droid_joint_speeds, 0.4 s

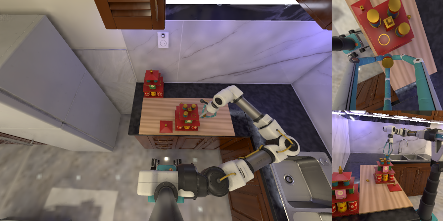R joints 87 71 -82 110 -89 87 -86, 461 -284 254, 10 10 -99, 57 -82 -2, 28, tips 0 -20 198, 18 10 199, -19 11 199. Torso joints 477. Base. Camera 40 -10 1133, 46 2 -89, 2 -100 -1

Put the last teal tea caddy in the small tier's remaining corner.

[-0.02, -0.22, -0.02, -0.01, -0.05, -0.06, 0.00, 0.92, 0.000, 0.000, 0.000, 0.000, 0.000, 0.000, 0.000, 0.000, 0.000, 0.007, 0.000, 0.000, 0.000]
